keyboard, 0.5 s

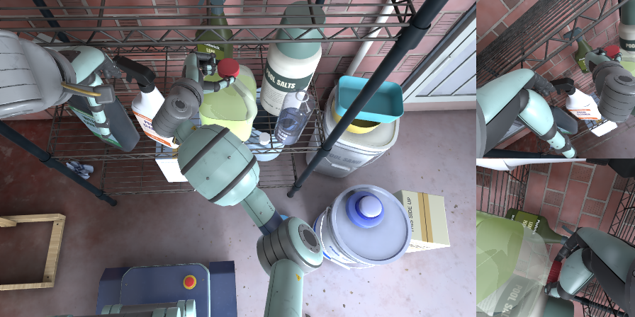R -15 540 447, 76 41 49, -54 -1 84, 26, tips 13 19 124, 15 74 124, 6 45 63, -10 43 56. L -202 416 278, 0 100 0, 6 0 -100, 96, tips 15 12 123, 21 -106 124, 4 -106 125, -13 -107 122. Camera 793, 3 92 39, 100 -4 0

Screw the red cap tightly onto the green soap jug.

R> z2 thumb -7 -43 16 index -8 45 18
